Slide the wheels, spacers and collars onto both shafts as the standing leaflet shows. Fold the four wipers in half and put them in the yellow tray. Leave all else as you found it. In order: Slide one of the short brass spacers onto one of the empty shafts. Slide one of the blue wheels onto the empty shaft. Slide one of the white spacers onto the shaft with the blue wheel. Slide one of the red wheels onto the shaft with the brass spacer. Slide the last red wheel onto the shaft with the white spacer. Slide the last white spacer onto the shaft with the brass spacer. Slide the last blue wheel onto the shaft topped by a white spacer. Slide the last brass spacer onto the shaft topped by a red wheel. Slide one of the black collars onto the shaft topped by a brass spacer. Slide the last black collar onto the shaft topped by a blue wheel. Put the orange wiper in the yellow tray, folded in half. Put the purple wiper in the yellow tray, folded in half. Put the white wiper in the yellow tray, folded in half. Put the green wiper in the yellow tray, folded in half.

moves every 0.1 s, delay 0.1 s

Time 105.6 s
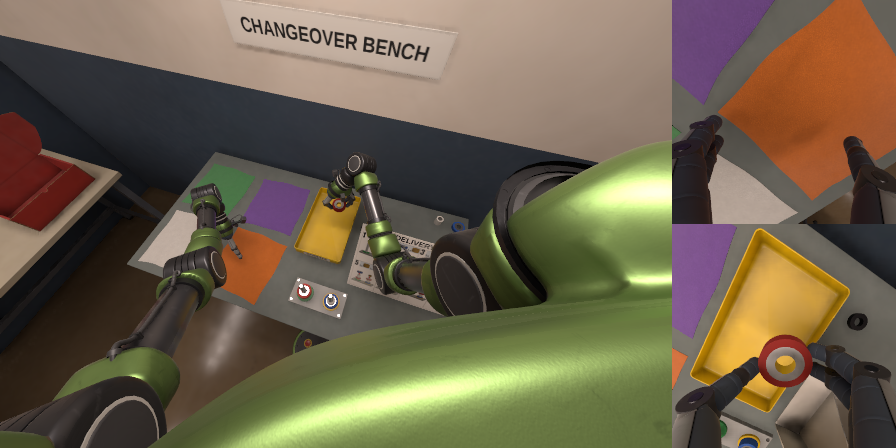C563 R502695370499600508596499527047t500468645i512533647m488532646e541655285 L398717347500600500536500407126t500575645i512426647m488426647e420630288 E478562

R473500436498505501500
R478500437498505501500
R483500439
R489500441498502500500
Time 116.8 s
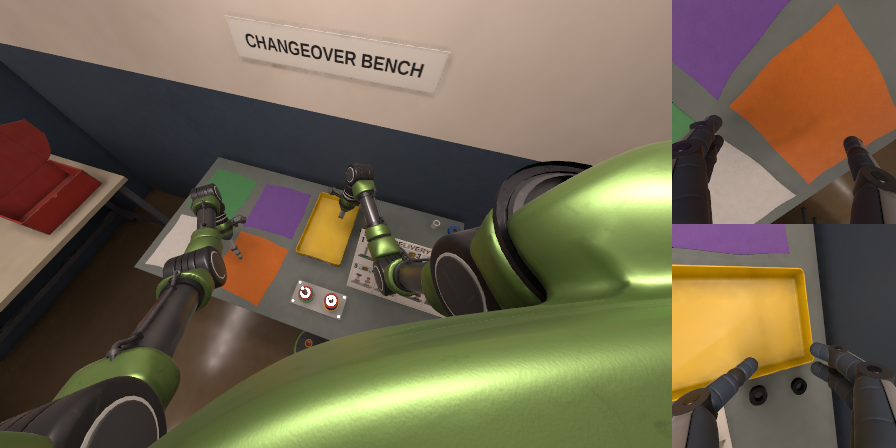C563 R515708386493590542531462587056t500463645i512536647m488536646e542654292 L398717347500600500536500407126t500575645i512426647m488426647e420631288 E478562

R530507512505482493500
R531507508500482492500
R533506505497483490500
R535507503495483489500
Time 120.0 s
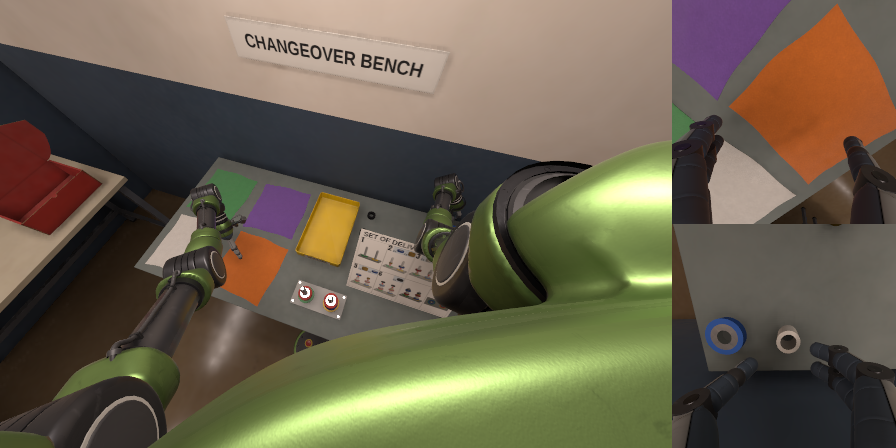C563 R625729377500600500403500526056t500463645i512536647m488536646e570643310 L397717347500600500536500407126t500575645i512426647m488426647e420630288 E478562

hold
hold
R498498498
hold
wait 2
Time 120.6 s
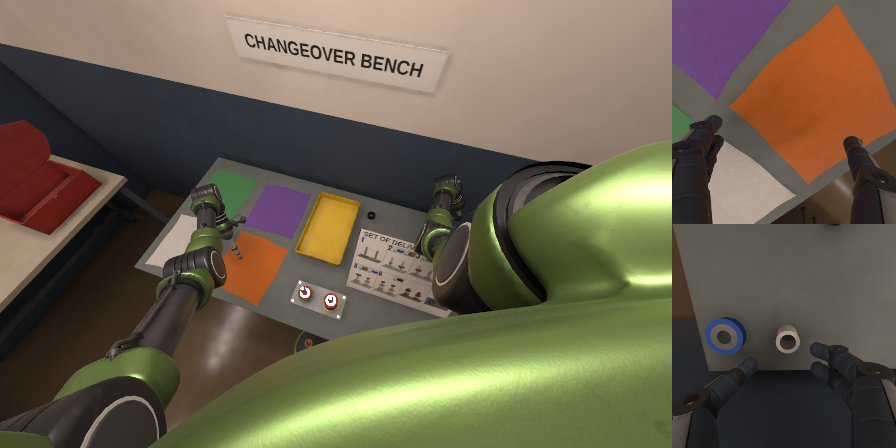C563 R624729377500600500403500526056t500463645i512536647m488536646e570643309 L397717347500600500536500407126t500575645i512426647m488426647e420630288 E478562

hold
R499501498
R499504497
R497508495500501500500
R497510494
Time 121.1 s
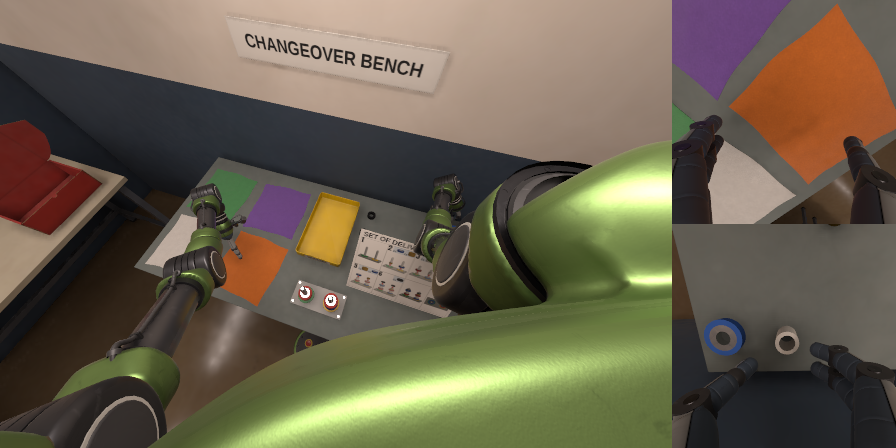C563 R624730377500600500403500526056t500463645i512536647m488536646e570643310 L397717347500600500536500407126t500575645i512426647m488426647e420630288 E478562

R496512494500501500500
R497514495500501500500
R497514495
R498514496
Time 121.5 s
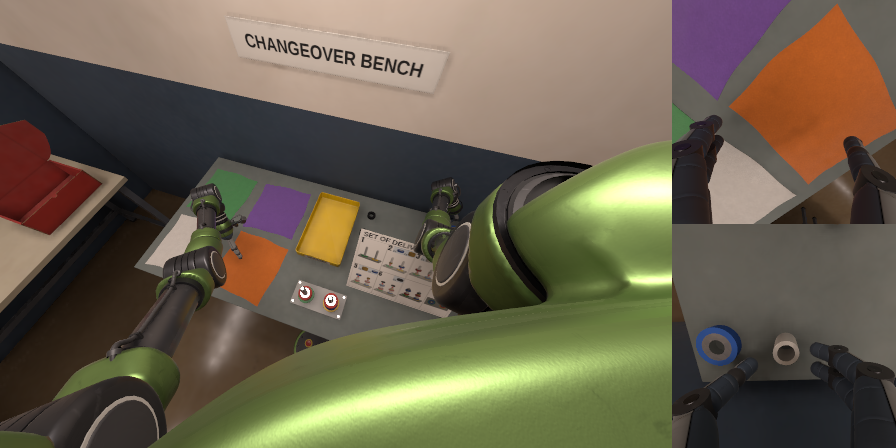C563 R623734376500600500404500527056t500463645i512536647m488536646e570643310 L397717347500600500536500407126t500575645i512426647m488426647e420630288 E478562

R498512496
R498509497
hold
R499501498
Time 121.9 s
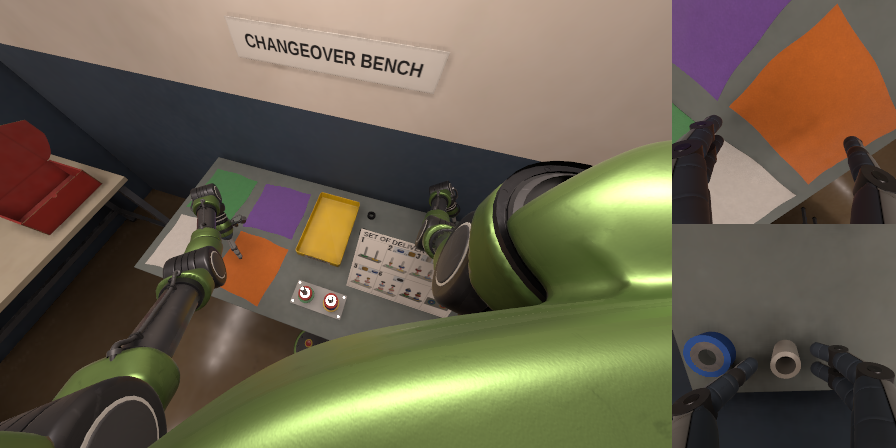C563 R623739375500600500404500528056t500463645i512536647m488536646e571641312 L397717347500600500536500407126t500575645i512426647m488426647e420630288 E478562

hold
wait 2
Rt500508500i500492500m500492500
Rt500512500i500488500m500488500
Rt500512500i500488500m500488500
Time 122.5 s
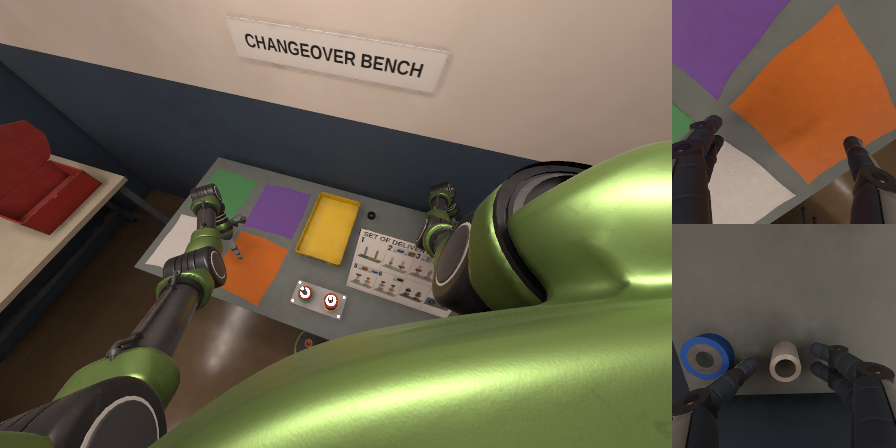C563 R623740375500600500404500528051t500466645i512533647m488534647e571641312 L397717347500600500536500407126t500575645i512426647m488426647e420630288 E478562

Rt500512500i500488500m500488500
Rt500512500i500488500m500488500
Rt500502500i500498500m500498500
Rt500505498i500496498m500496498
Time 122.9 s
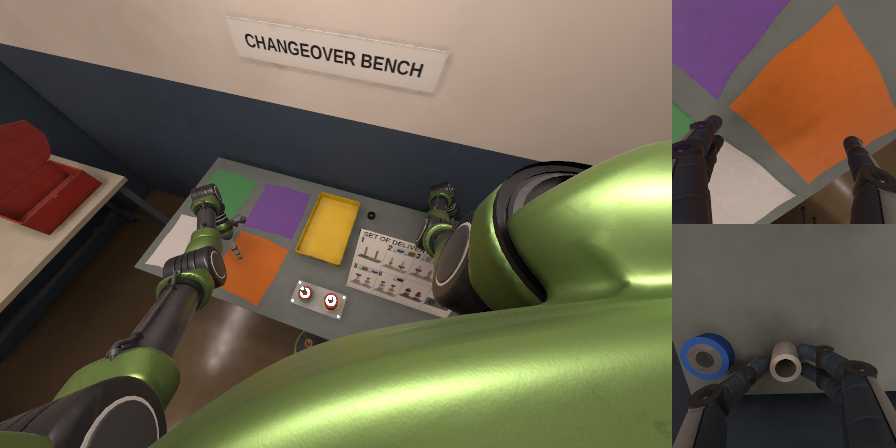C563 R623740375500600500404500528025t500479646i512520647m488521647e571641312 L397717347500600500536500407126t500575645i512426647m488426647e420630288 E478562

Rt500510496i500493497m500492497
Rt500512495i500491497m500490497
Rt500512496i500491497m500490497
Ri500490497
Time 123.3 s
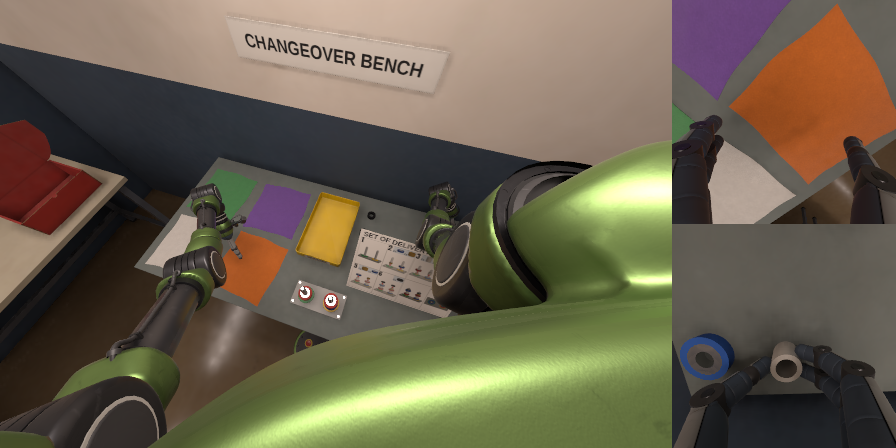C563 R623740375500600500404500528023t500480644i512520646m488521646e571641312 L397717347500600500536500407126t500575645i512426647m488426647e420630288 E478562

hold
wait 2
R500492502
R501485505500499500500
R500477507500498500500
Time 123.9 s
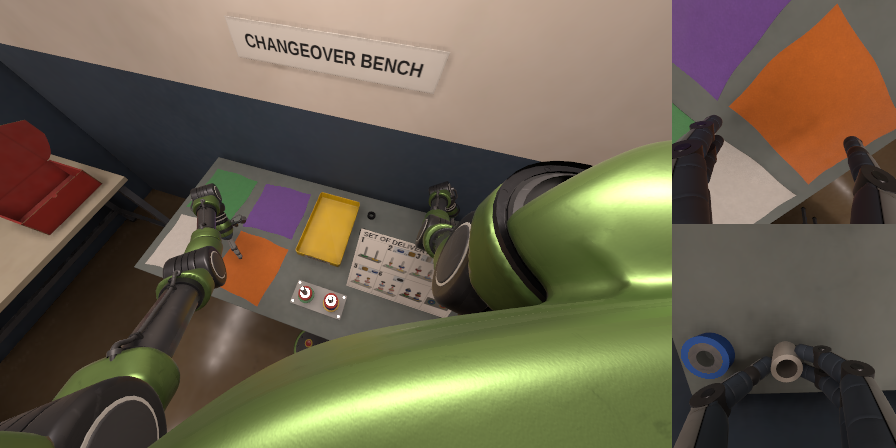C563 R623738376500600500404500527023t500480644i512520646m488521646e571641312 L397717347500600500536500407126t500575645i512426647m488426647e420630288 E478562

R497473506500496500500
R485470506501494500500
R471470505501492500500
R454471506500490500500
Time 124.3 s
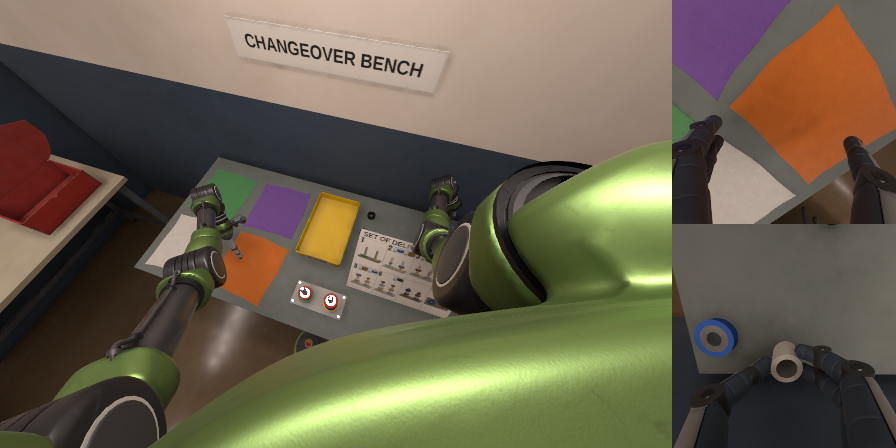C563 R619729378500600500402500522023t500480644i512520646m488521646e566645307 L397717347500600500536500407126t500575645i512426647m488426647e420630288 E478562

R442474508500490500500
R434476509500490500500
R432479509500490500500
R434480508500489500500
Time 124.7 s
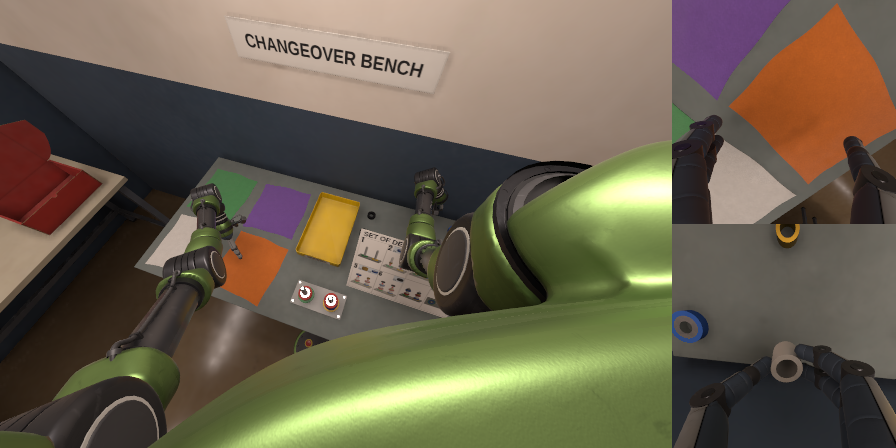C563 R599721382501600500400501510023t500480644i512520646m488521646e557650301 L398717347500600500536500407126t500575645i512426647m488426647e420630288 E478562

R438481506500488501500
R440481505500488501500
R440482503500488501500
R438482502500488501500
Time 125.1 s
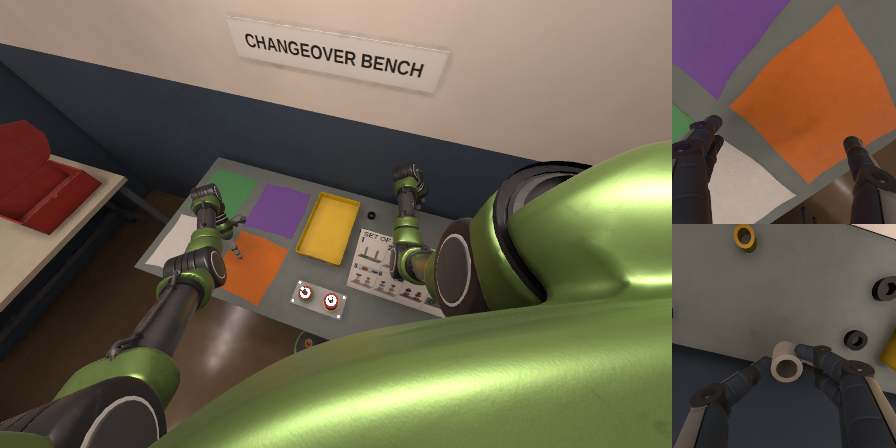C563 R578714385501600500400501496023t500480644i512520646m488521646e550652298 L398717347500600500536500407126t500575645i512426647m488426647e420630288 E478562

R438483500500488501500
R438484499500487501500
R438485497499487500500
R439486496499487500500
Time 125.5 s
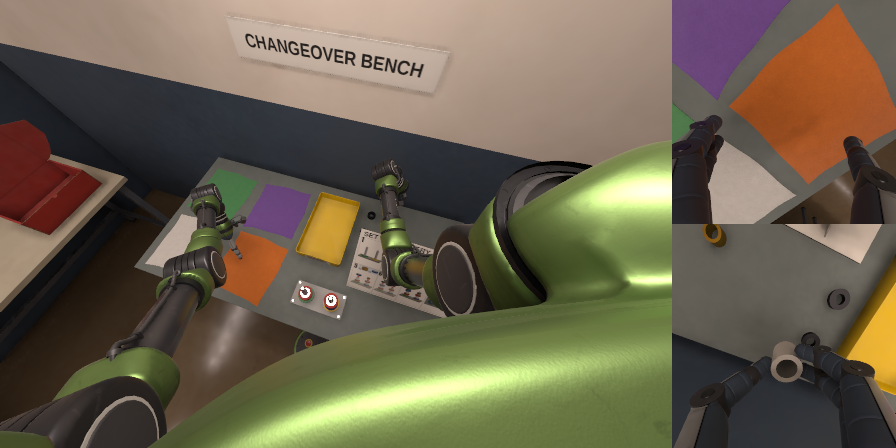C563 R557709385500600500402501481023t500480644i512520646m488521646e545653295 L398717347500600500536500407126t500575645i512426647m488426647e420630288 E478562

R441487494500488500500
R444489492500488501500
R446491490500488501500
R448492487500487501500
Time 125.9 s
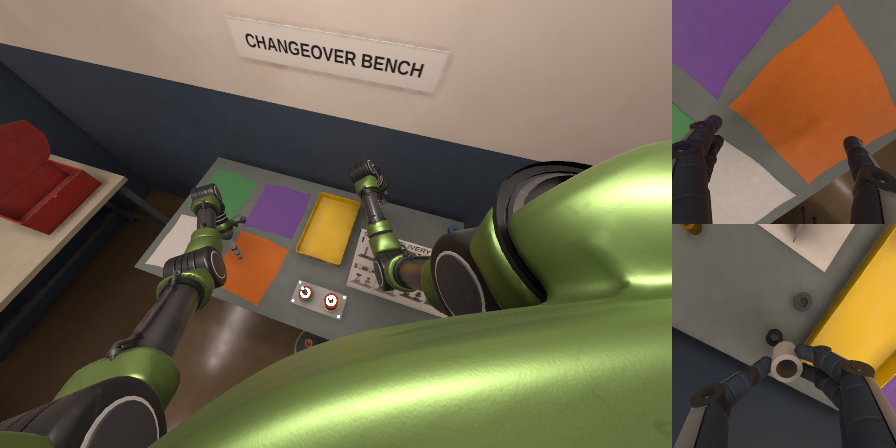C563 R538705384501600500406501467023t500480644i512520646m488521646e541653293 L398717347500600500536500407126t500575645i512426647m488426647e420630288 E478562

R449493484500487501500
R449494479500486501500
R448495474500486500500
R447496468500486500500
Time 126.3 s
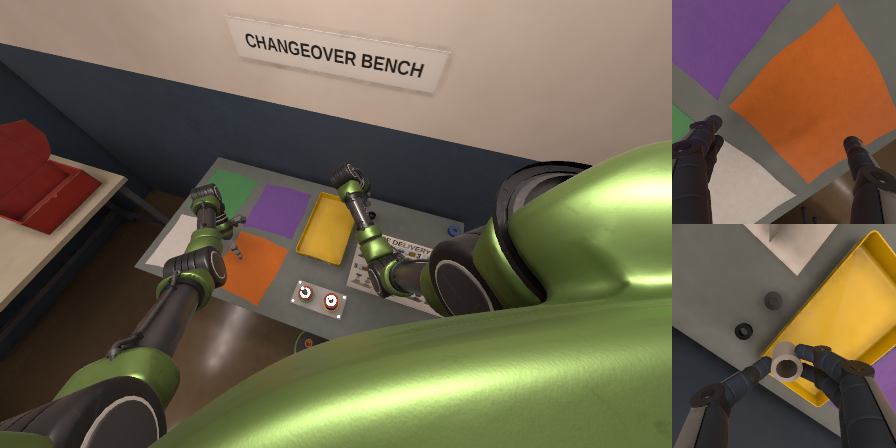C563 R522704379500600500411500455023t500480644i512520646m488521646e538654291 L398717347500600500536500407126t500575645i512426647m488426647e420630288 E478562

R447496463500486500500
R449496458500487501500
R451496455499487501500
R454496453499487501500
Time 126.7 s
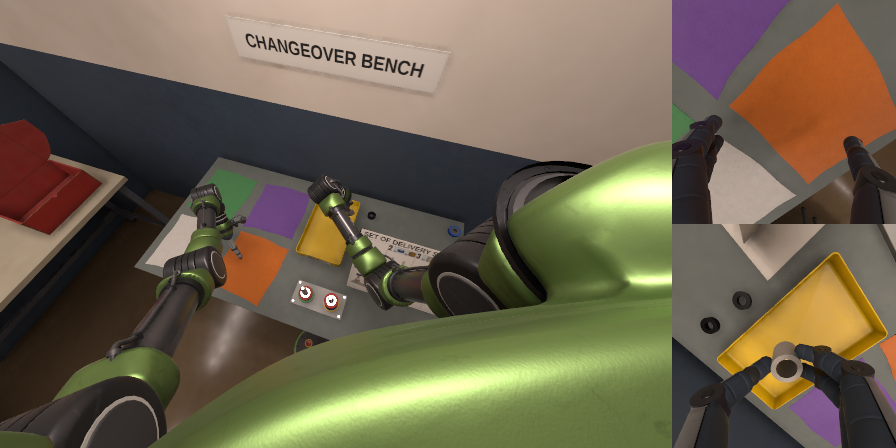C563 R502702365501600501420501439023t500480644i512520646m488521646e536655282 L398717347500600500536500407126t500575645i512426647m488426647e420630288 E478562

R458497451499486501500
R464497449500486501500
R469498448499486500500
R474497447499484501500
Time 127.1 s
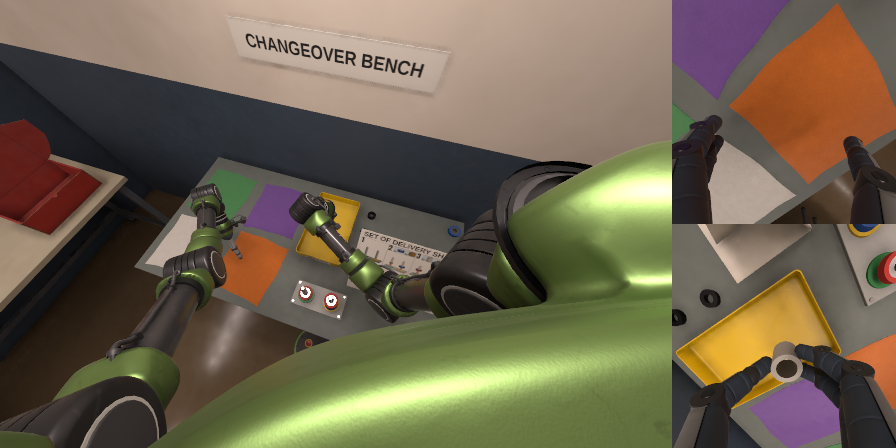C563 R490701351500600501430501429023t500480644i512520646m488521646e537656277 L398717348500600500536500407126t500575645i512426647m488426647e420630288 E478562

R478498446499482501500
R481498444499481501500
R483498442499480501500
R483498441498480501500
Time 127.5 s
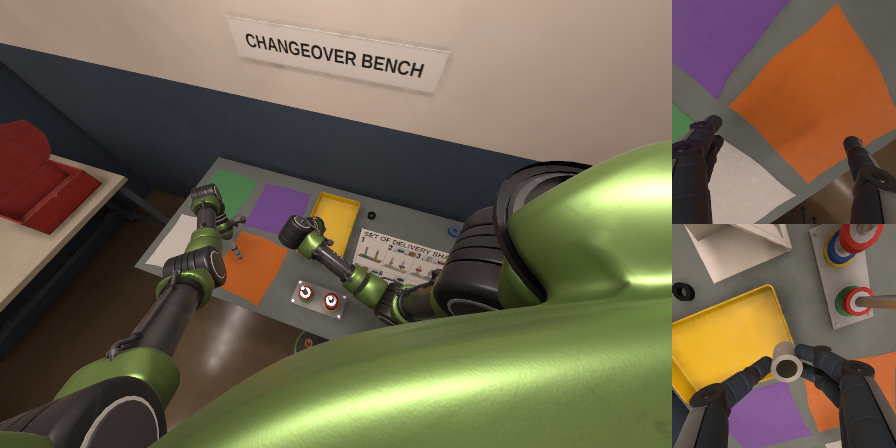C563 R481701331500600500449500414023t500480644i512520646m488521646e543657268 L398717348500600500536500407126t500575645i512426647m488426647e420630289 E478562

R483498440498480501500
R483499441498481501500
R484500442499483501500
R485503449499488501500
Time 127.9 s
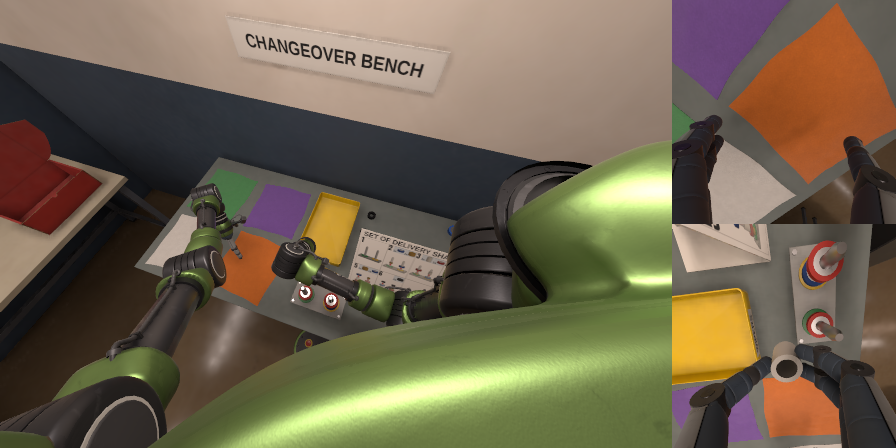C563 R475700314500600499467499406023t500480644i512520646m488521646e548658265 L398717348500600500536500407126t500575645i512426647m488426647e420630289 E478562

R487506456
R490508466
R493507475499500500500t500510497m500489496
R496504485
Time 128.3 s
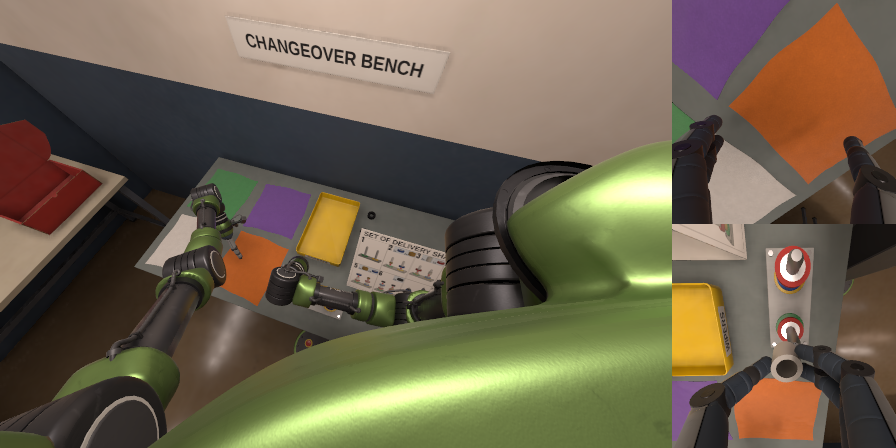C563 R470703299499600499474499403023t500480644i512520646m488521646e550658265 L398717348500600500536500407126t500575645i512426647m488426647e420630289 E478562

hold
hold
R501500499
hold
hold
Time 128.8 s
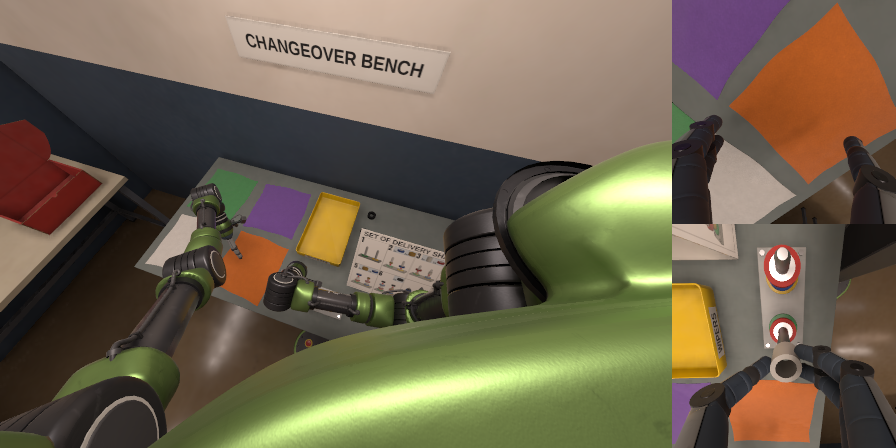C563 R470703297499600498474498403023t500480645i512519646m488520646e550658265 L398717348500600500536500407126t500575645i512426647m488426647e420630289 E478562

hold
hold
R502500499
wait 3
R501502500500500499500
R502503500501500498500
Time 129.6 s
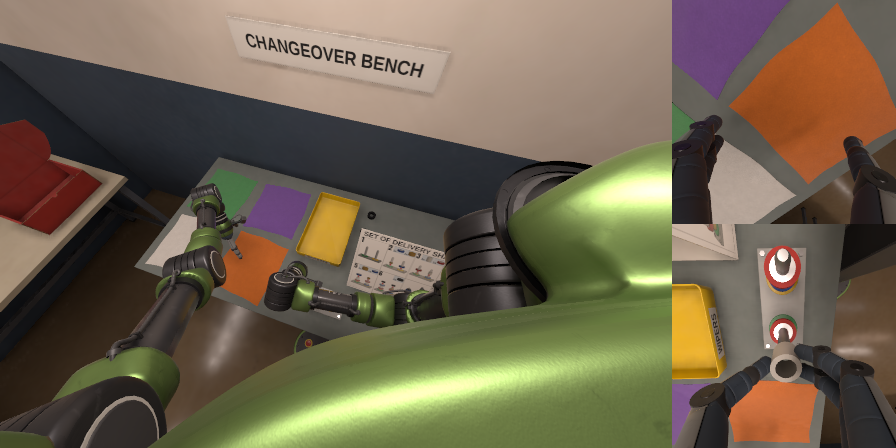C563 R470703297499600498474498403023t500480645i512519646m488520646e550658265 L398717348500600500536500407126t500575645i512426647m488426647e420630289 E478562

R502505500
R501505499
R501506499
R501506499
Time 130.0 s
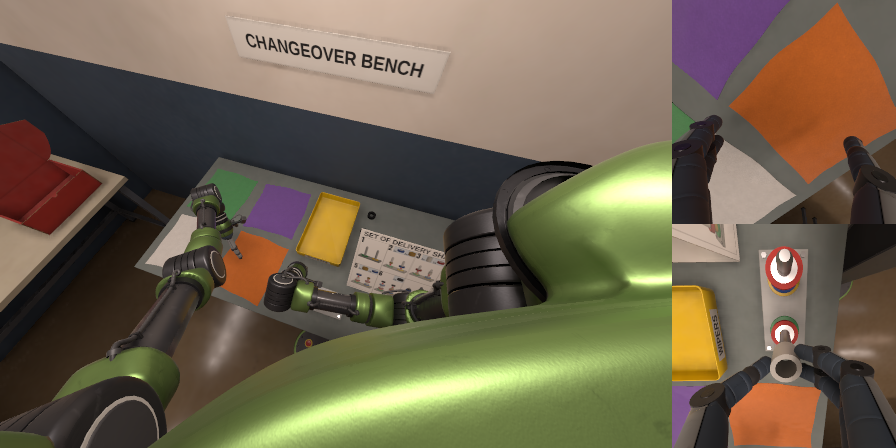C563 R470705297501600499474499403023t500480645i512519646m488520646e550658265 L398717348500600500536500407126t500575645i512426647m488426647e420630289 E478562

R501507499
R501508500
R501509500
R501510500
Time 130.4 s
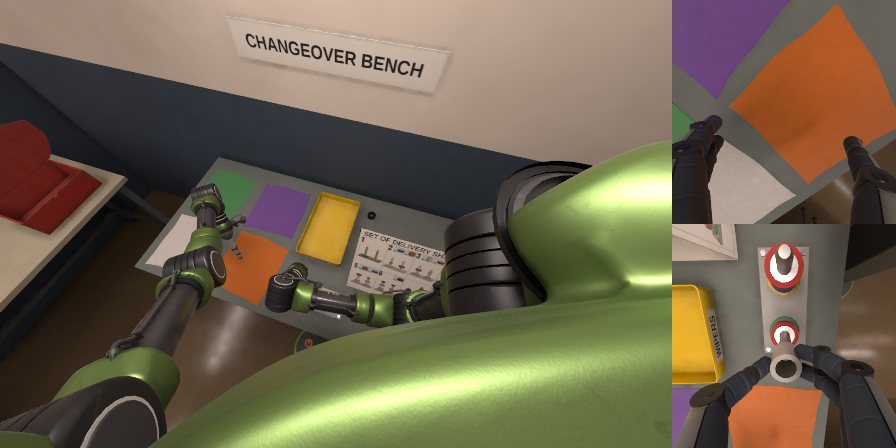C563 R470707297501600499474499403023t500480645i512519646m488520646e550658265 L398717348500600500536500407126t500575645i512426647m488426647e420630289 E478562

R501512499
R501515499
R501517499
R501519499
